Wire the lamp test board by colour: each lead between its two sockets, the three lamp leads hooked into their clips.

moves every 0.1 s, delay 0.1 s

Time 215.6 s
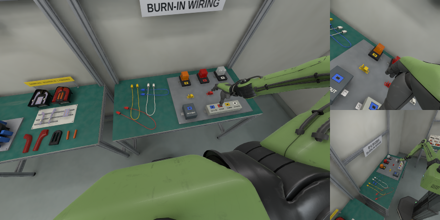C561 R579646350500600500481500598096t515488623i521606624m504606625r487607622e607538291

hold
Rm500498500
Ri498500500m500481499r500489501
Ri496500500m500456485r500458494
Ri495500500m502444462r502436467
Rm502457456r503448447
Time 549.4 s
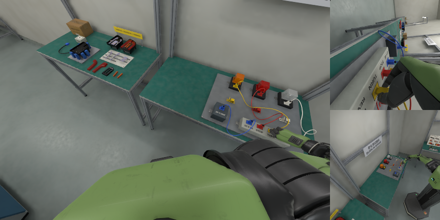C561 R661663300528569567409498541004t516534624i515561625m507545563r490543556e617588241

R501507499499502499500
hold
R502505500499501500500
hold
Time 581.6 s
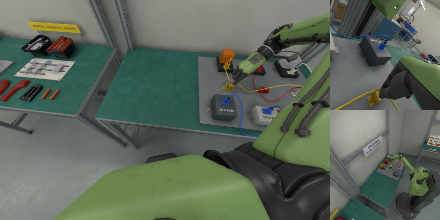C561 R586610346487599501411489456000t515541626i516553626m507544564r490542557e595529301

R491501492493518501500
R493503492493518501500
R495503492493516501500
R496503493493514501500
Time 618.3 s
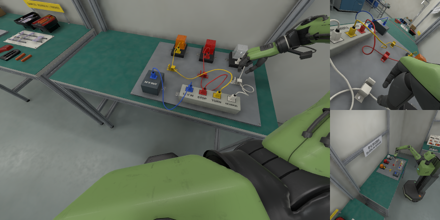C561 R597599359496600505403495523010t515529624i515564625m507544574r490540566e603527292

R499461499498498503500
R500461498498498503500
R500464496498499502500
R500476497
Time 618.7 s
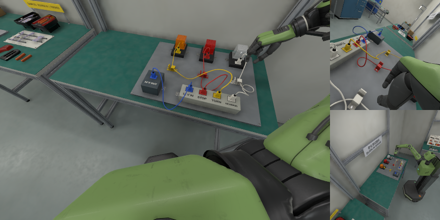C561 R597583358492600502403492521009t515529624i516564625m507544574r490540566e601522291

hold
R500499499500500500500
hold
hold
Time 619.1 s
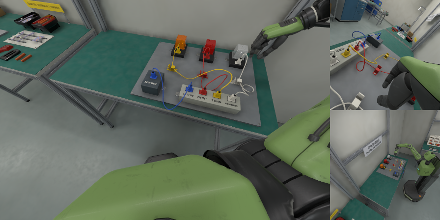C561 R597581358491600502403491521009t515529624i516564625m507544574r490540566e601521291

R499500500500500500500
hold
hold
hold
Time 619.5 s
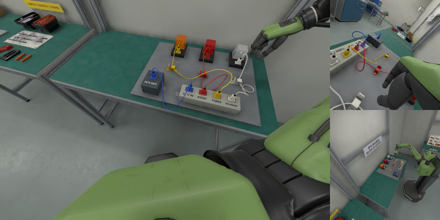C561 R597581358491600502403491521009t515529624i516564625m507544574r490540566e601521291

hold
hold
hold
hold
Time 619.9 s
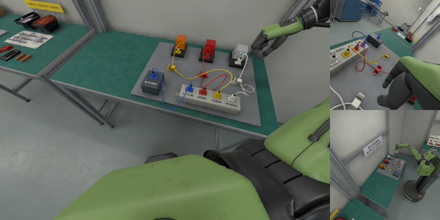C561 R597581358491600502403491521009t515529624i516564625m507544574r490540566e601521291

done
